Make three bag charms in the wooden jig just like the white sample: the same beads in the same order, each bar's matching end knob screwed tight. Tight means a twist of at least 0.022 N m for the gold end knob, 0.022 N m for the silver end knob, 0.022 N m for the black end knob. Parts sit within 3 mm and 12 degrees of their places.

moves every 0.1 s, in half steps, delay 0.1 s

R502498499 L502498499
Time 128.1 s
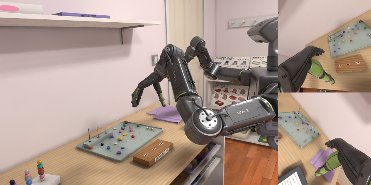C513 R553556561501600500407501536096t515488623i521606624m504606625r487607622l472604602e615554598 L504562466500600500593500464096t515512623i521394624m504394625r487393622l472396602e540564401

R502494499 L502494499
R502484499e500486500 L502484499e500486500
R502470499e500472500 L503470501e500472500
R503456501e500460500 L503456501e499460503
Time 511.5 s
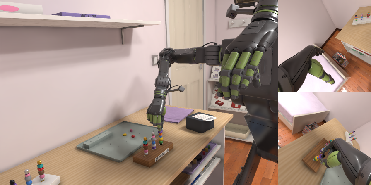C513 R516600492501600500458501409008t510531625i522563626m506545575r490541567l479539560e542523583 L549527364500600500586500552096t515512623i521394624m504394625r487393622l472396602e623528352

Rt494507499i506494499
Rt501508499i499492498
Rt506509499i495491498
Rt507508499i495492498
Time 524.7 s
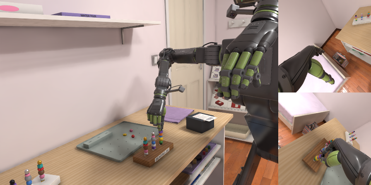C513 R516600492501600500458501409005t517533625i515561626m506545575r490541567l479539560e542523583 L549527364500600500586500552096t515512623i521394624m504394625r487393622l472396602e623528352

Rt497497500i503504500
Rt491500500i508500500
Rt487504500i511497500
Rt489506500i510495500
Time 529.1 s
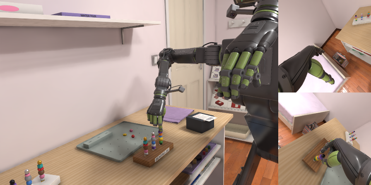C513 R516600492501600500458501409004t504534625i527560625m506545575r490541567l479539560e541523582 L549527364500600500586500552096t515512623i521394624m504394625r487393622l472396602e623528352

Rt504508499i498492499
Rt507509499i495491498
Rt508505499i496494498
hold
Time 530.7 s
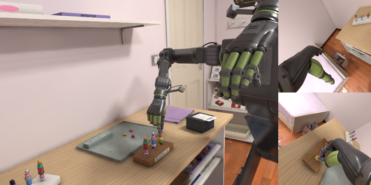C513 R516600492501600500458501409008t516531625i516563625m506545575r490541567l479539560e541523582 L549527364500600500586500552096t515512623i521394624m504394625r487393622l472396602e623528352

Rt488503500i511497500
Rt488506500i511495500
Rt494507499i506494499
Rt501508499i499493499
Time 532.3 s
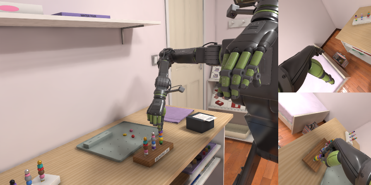C513 R516601492501600500458501409002t516535624i516559625m506545575r490541567l479539560e541523582 L549527364500600500586500552096t515512623i521394624m504394625r487393622l472396602e623528352

Rt501495500i499505500
Rt499495500
Rt494497500i504503500
Rt489501500i509499500
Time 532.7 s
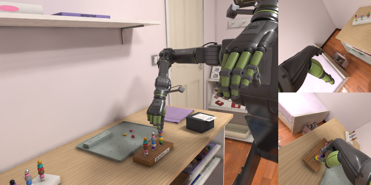C513 R516601492501600500458501409009t515530624i516564625m506545575r490541567l479539560e541524582 L549527364500600500586500552096t515512623i521394624m504394625r487393622l472396602e623528352

Rt487505500i511495500
Rt491507500i508494500
Rt498508500i502493499
Rt505509499i497492498
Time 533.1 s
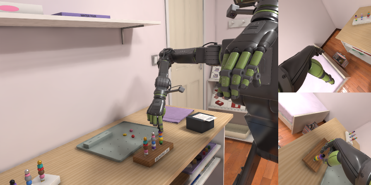C513 R516601492501600500458501409000t503536625i527558625m506545575r490541567l479539560e541524582 L549527364500600500586500552096t515512623i521394624m504394625r487393622l472396602e623528352

Rt508509499i495491498
Rt507505500i496495499
Rt507504500
Rt507504499i497496498
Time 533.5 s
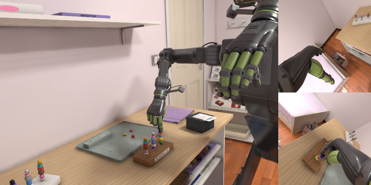C513 R516601492501600500458501409000t506538625i524555625m506545575r490541567l479539560e541523582 L549527364500600500586500552096t515512623i521394624m504394625r487393622l472396602e623528352

Rt508505498i497496498
Rt508505498i496495498
Rt509506498i496495498
Ri496494498
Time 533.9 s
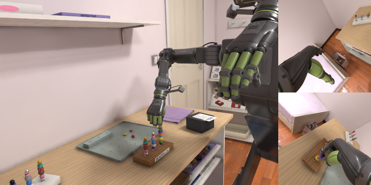C513 R516601492501600500458501409001t510535625i519558626m506545575r490541567l479539560e541523582 L549527364500600500586500552096t515512623i521394624m504394625r487393622l472396602e623528352

Rt508508497
Rt506509497
Rt502499500i499502500
Rt501496500i499505500
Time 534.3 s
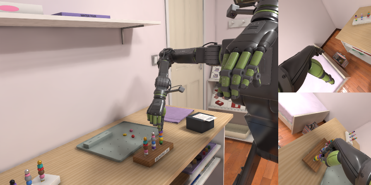C513 R516601492501600500458501409003t517535625i516559626m506545575r490541567l479539560e541523582 L549527364500600500586500552096t515512623i521394624m504394625r487393622l472396602e623528352

Rt500495500i499505500
Rt496497500i502503500
Rt491500500i507500500
Rt487504500i511497500
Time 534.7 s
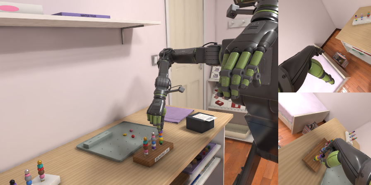C513 R516601492501600500458501409009t513530625i518564626m506545575r490541567l479539560e541524582 L549527364500600500586500552096t515512623i521394624m504394625r487393622l472396602e623528352

Rt489506500i510495500
Rt496507499i505494499
Rt503508499i499492499
Rt507509499i495491498
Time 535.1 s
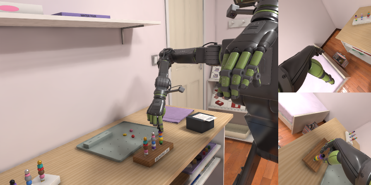C513 R516601492501600500458501409000t504538624i527557625m506545575r490541567l479539560e541524582 L549527364500600500586500552096t515512623i521394624m504394625r487393622l472396602e623528352

Rt508506500
hold
Rt507504499i497496498
Rt507505498
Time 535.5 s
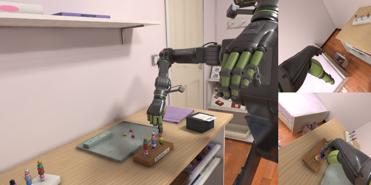C513 R516601492501600500458501409000t507538625i524556626m506545575r490541567l479539560e541523582 L549527364500600500586500552096t515512623i521394624m504394625r487393622l472396602e623528352

Rt508505498i496495498
Rt508506498i496494498
Rt508506497i496494497
Ri497493497
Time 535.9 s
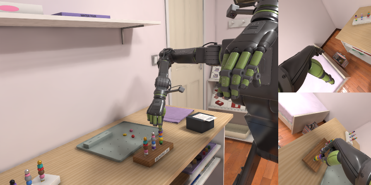C513 R516601492501600500458501409001t512535625i519558626m506545575r490541567l479539560e541523582 L549527364500600500586500552096t515512623i521394624m504394625r487393622l472396602e623528352

Rt506508497
Rt503500500i498501500
Rt502498500i498504500
Rt502496500i499506500
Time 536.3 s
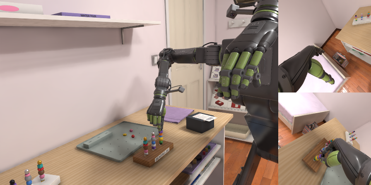C513 R516601492501600500458501409004t516533625i516560625m506545575r490541567l479539560e541524582 L549527364500600500586500552096t515512623i521394624m504394625r487393622l472396602e623528352

Rt499497500i501504500
Rt494498500i506502500
Rt488502500i510498500
Rt488505500i511495500
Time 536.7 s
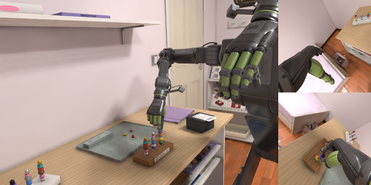C513 R516601492501600500458501409009t511531625i521564625m506545575r490541567l479539560e541523582 L549527364500600500586500552096t515512623i521394624m504394625r487393622l472396602e623528352

Rt492507500i506494500
Rt500508499i501493499
Rt505509499i496491498
Rt507509499i495491498
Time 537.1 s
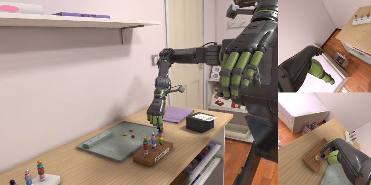C513 R516601492501600500458501409000t505539624i526555625m506545575r490541567l479539560e541523582 L549527364500600500586500552096t515512623i521394624m504394625r487393622l472396602e623528352

Rt507504500i496495499
Rt507504499
Rt508504499i497496498
Rt508505498i497496498
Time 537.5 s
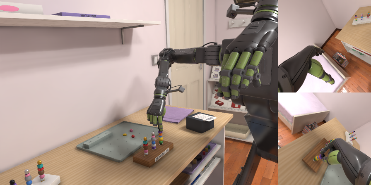C513 R516600492501600500458501409000t507538625i523556626m506545575r490541567l479539560e541523582 L549527364500600500586500552096t515512623i521394624m504394625r487393622l472396602e623528352

Rt508506498i496495498
Rt508507498i496494498
Rt508507497i496494497
Rt507508497
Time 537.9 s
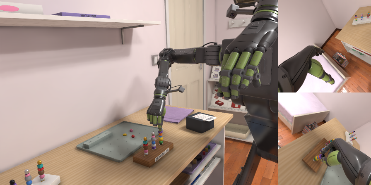C513 R516601492501600500458501409002t513535625i518559626m506545575r490541567l479539560e541523582 L549527364500600500586500552096t515512623i521394624m504394625r487393622l472396602e623528352

hold
Rt502499500i499502500
Rt501496500i499505501
Rt499495500i499505500
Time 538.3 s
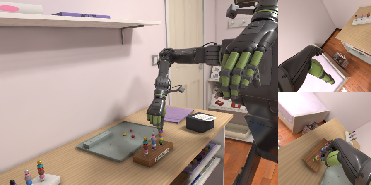C513 R516601492501600500458501409005t517533625i515561625m506545575r490541567l479539560e541524582 L549527364500600500586500552096t515512623i521394624m504394625r487393622l472396602e623528352

Rt495497500i503503500
Rt490500500i509500500
R502500499t488505500i512496500
Rt491507500i509494500
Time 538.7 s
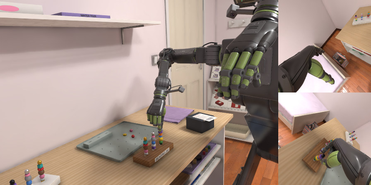C513 R516601492501600500458501409007t508532625i524563626m506545575r490541567l479539560e541524582 L549527364500600500586500552096t515512623i521394624m504394625r487393622l472396602e623528352

R503498501t497507499i503493499
Rt503508499i497492499
Rt507509499i495491498
Rt507505500i496494499
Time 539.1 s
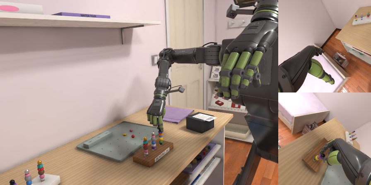C513 R516601492501600500458501409000t506539624i525555625m506545575r490541567l479539560e541524582 L549527364500600500586500552096t515512623i521394624m504394625r487393622l472396602e623528352

Ri497496498
Rt507504499i497496498
Rt508505499i497496498
Rt508505498i496495498
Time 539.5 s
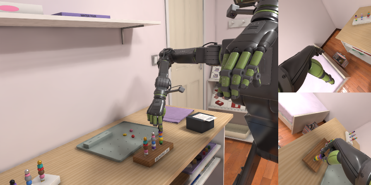C513 R516601492501600500458501409000t508538625i522557626m506545575r490541567l479539560e541524582 L549527364500600500586500552096t515512623i521394624m504394625r487393622l472396602e623528352

Rt508506498i496495498
Rt508507497i496494497
Rt508508497
hold
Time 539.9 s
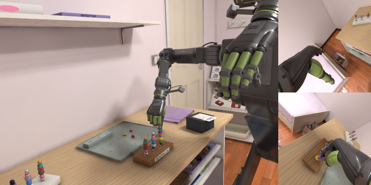C513 R516601492501600500458501409002t514535625i517559625m506545575r490541567l479539560e541524582 L549527364500600500586500552096t515512623i521394624m504394625r487393622l472396602e623528352

Rt503499500i499501500
Rt501496500i499504500
Rt500495500i499505500
Rt497497500i501504500
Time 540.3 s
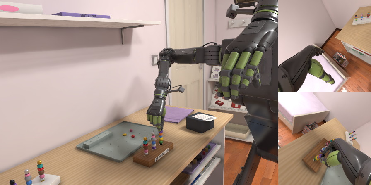C513 R516601492501600500458501409007t517532625i516562625m506545575r490541567l479539560e541524582 L549527364500600500586500552096t515512623i521394624m504394625r487393622l472396602e623528352

Rt492499500i506501500
Rt488503500i510497500
Rt489506500i511495500
Rt494507500i506494500
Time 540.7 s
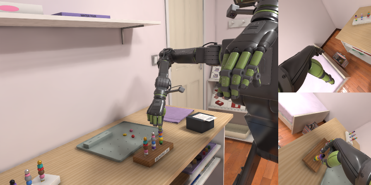C513 R516601492501600500458501409005t505533625i526561625m506545575r490541567l479539560e541524582 L549527364500600500586500552096t515512623i521394624m504394625r487393622l472396602e623528352

Rt501508499i500493499
Rt506509499i495491498
Rt507508499i495491498
Rt507504500i497495499
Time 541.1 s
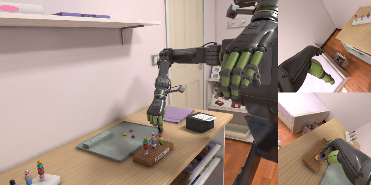C513 R516601492501600500458501409000t506539625i524555625m506545575r490541567l479539560e541524582 L549527364500600500586500552096t515512623i521394624m504394625r487393622l472396602e623528352

Rt507504499i497496498
Rt508504499i497496498
Rt508505498i496496498
Rt508506498i496495498
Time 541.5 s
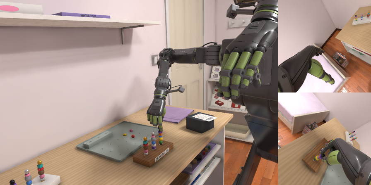C513 R516601492501600500458501409000t509537625i522557625m506545575r490541567l479539560e541524582 L549527364500600500586500552096t515512623i521394624m504394625r487393622l472396602e623528352

Rt508507497i496494497
Rt507508497i496493497
Rt506508497i498493498
Rt506509497
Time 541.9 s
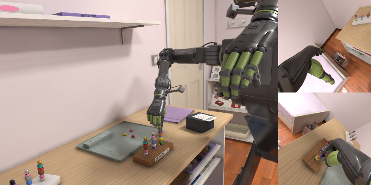C513 R516601492501600500458501409002t514535625i516559625m506545575r490541567l479539560e541524582 L549527364500600500586500552096t515512623i521394624m504394625r487393622l472396602e623528352

Rt503498500i500503501
Rt502495500i499506500
Rt501496500i500505500
Rt495498500i504503500
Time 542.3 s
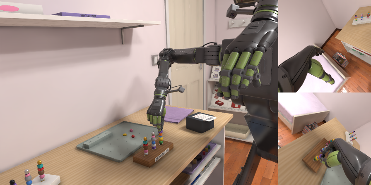C513 R516601492501600500458501409008t516531625i515563626m506545575r490541567l479539560e541524582 L549527364500600500586500552096t515512623i521394624m504394625r487393622l472396602e623528352

Rt489502500i509499500
Rt487505500i511496500
Rt491506500i508494500
Rt498507499i502493499
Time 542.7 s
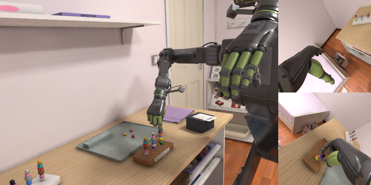C513 R516601492501600500458501409003t503534625i527560626m506545575r490541567l479539560e541524582 L549527364500600500586500552096t515512623i521394624m504394625r487393622l472396602e623528352

Rt505509499i497491498
Rt508509499i495491498
Rt508505500i497495499
Ri497496498
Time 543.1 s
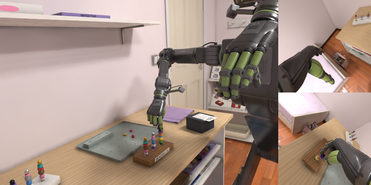C513 R516601492501600500458501409000t506539624i524555626m506545575r490541567l479539560e541524582 L549527364500600500586500552096t515512623i521394624m504394625r487393622l472396602e623528352

Rt507504499i497496498
Rt508504499i496496498
Rt509505498i496495498
Rt510505498i496495498
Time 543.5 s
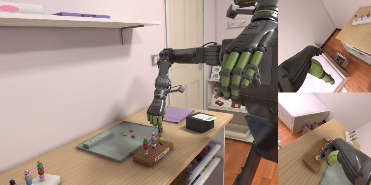C513 R516601492501600500458501409000t507537625i521557625m506545575r490541567l479539560e541524582 L549527364500600500586500552096t515512623i521394624m504394625r487393622l472396602e623528352

Rt510506498i496495498
Rt510507498
hold
Rt503506498i500495498
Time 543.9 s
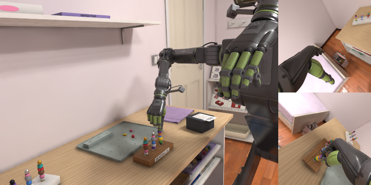C513 R517601492501600500458501409000t517537624i517557625m506545575r490541567l479539560e541524582 L549527364500600500586500552096t515512623i521394624m504394625r487393622l472396602e623528352

Rt500499500i499501500
Rt499492500i498507500
Ri499508501
hold
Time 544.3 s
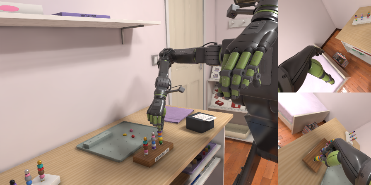C513 R516601492501600500458501409006t517533624i515562625m506545575r490541567l479539560e541524582 L549527364500600500586500552096t515512623i521394624m504394625r487393622l472396602e623528352

hold
Rt499499501
Rt499500500
Ri500499500
Rt499499500m500499499r500499500
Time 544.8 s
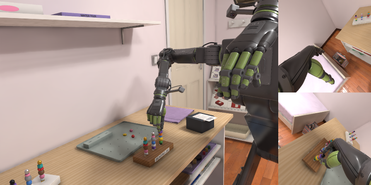C513 R516601492501600500458501409009t516530624i515564626m506545575r490541567l479539560e541524582 L549527364500600500586500552096t515512623i521394624m504394625r487393622l472396602e623528352

Rt499499500l500500499
Re501512502
R502494499i500501500
R503486501
R502474499
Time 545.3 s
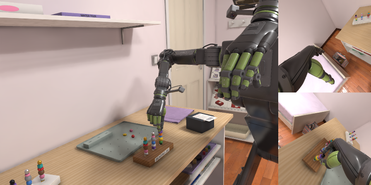C513 R516600492501600500458501409009t515530624i516564626m506544574r490540567l479539559e542525583 L549527364500600500586500552096t515512623i521394624m504394625r487393622l472396602e622529352

R502472499
R503476501
R503484501
R503490501
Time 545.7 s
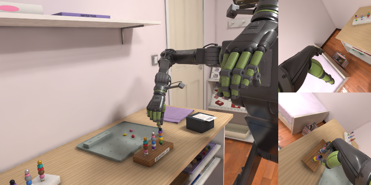C513 R516595492501600500458501409010t515530624i516564626m506544574r490540567l479539559e544525584 L549527364500600500586500552096t515512623i521394624m504394625r487393622l472396602e622529352

R502494499
hold
hold
hold
hold
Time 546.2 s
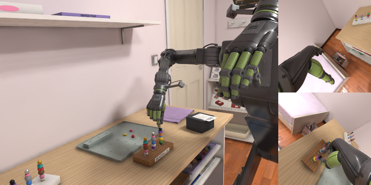C513 R516595491501600500458501409010t515530624i516564626m506544574r490540567l479539559e544525584 L549527364500600500586500552096t515512623i521394624m504394625r487393622l472396602e622529352

hold
Rt500495501i500507501m500501503
Rt500482502i501515502m499506524
Rt500472502i504530501m498529545
Rt500465498i507532498m501550545
Rt500475497i505524497m502550526
